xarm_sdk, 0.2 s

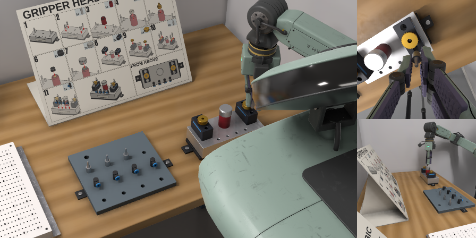R 592 -207 127, 0 0 -100, -50 -87 0, 11. Base. Camera -271 483 1070, 64 -36 -68, -47 -88 3
arm.set_servo_cartesian([592.1, -207.3, 126.9, -179.7, -0.1, -30.1])
arm.set_gripper_position(78)
base.move(0.0, 0.0, 0.0)

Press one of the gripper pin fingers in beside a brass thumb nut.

arm.set_servo_cartesian([592.1, -207.1, 115.9, -179.8, -0.2, -30.2])
arm.set_gripper_position(1)
base.move(0.0, 0.1, 0.0)
